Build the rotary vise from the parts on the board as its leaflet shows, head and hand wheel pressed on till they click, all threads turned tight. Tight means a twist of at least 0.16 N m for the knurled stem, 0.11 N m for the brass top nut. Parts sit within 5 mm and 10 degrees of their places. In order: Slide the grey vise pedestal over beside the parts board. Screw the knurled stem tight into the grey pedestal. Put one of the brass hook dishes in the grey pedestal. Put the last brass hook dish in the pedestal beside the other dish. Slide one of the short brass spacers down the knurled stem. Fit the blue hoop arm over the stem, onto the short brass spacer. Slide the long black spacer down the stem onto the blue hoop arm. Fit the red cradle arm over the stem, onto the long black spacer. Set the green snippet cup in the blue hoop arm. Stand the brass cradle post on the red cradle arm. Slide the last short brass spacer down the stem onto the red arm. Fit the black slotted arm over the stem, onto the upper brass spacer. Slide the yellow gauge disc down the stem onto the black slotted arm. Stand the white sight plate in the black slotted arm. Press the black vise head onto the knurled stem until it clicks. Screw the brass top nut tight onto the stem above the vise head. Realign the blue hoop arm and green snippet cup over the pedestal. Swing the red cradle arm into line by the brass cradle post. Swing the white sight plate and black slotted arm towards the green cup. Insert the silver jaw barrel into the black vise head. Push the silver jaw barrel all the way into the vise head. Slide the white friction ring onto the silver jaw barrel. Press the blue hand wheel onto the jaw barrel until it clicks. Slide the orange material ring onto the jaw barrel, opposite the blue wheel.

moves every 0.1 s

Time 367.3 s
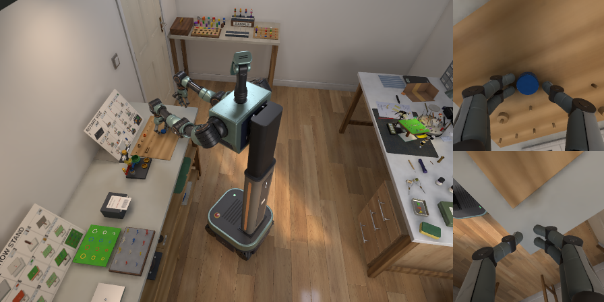C548 R420818646500600500427500569017t500482646i512516647m488516647e487775605 L385838599502600502439502421044t500531645i512470646m488470646e435772537

R508501507500502500500t500494500i500506500m500506500 Lt500494500i500506500m500506500
R516503516500504500500 Lt500489500i500511500m500511500
R526505528501508501500 Lt500497500i500500501m500501500
R532507536501511501500i500503500m500503500 Lt500495499i500503500m500503500
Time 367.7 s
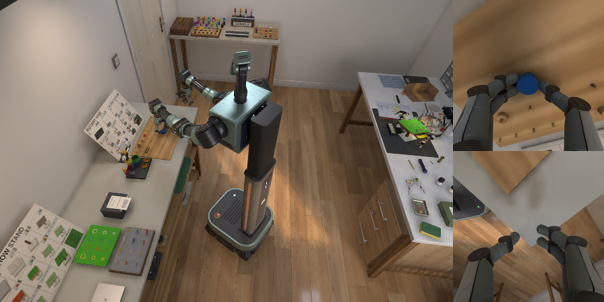C548 R428820655499600501434499575028t500477646i512522647m488522647e492778609 L384838599502600502439502421033t500525645i512475647m488475646e435772537

R534508538501512501500 Lt500491497i500507498m500506498
R533508537501512501500 Lt500484495i500513496m500512497
R526505527501508501500
R518503518501505501500 L501497498i500513497m500509498
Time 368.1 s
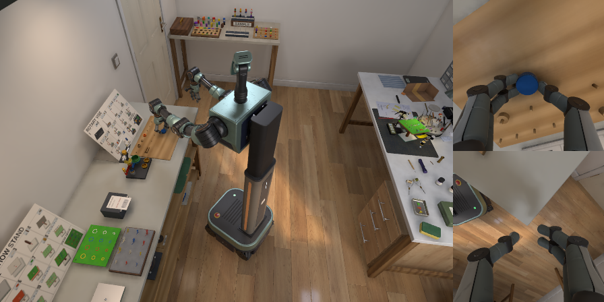C548 R441823669498600503445497584029t500476646i512523647m488523647e501782617 L385838600502600501439502421027t500522645i512476646m488479646e435772537

R508501508 L501489498t500492498i500510498m500505499
L500481497501500501500
R501498499 L498475494503500503500
L496472490505499505500t500491497
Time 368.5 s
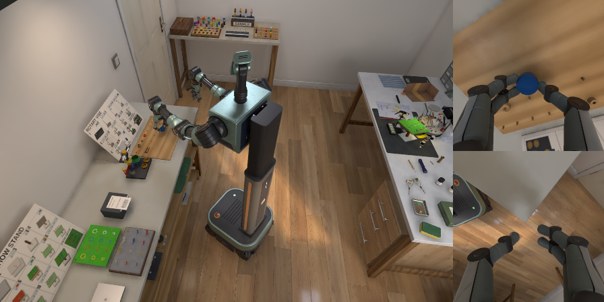C548 R442824671498600503446496584029t500476646i512523647m488523647e503782618 L384830598499600505439503421028t500523645i512476647m488479646e437775536

L494470487507499508500t500490497
L491468483509500510500t500489496i500511497m500507498
L489468480511500512500t500487496i500512497m500508498
L486466476512499514500t500486495i500513496
